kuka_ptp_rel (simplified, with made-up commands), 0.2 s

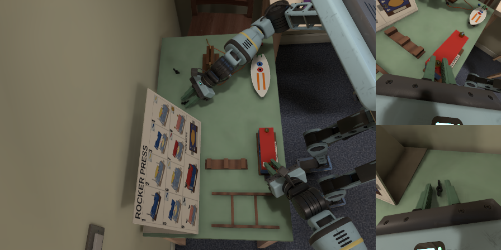R joints 72 47 -57 92 -150 35 37, 672 -268 19, 79 24 -56, 29 -96 0, 30. L joints 93 59 -87 130 -114 27 0, 417 79 88, 25 -79 -56, -95 -30 0, 14. Torso joints 358. Base. Camera 617 366 1093, 5 -44 -90, -98 14 -12

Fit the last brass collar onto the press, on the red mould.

L: PTP_REL {A1 -0.35, A2 -0.12, A3 -0.11, A4 -0.30, A5 -0.24, A6 -0.26, A7 -0.18}
L: GRIP(0.3)
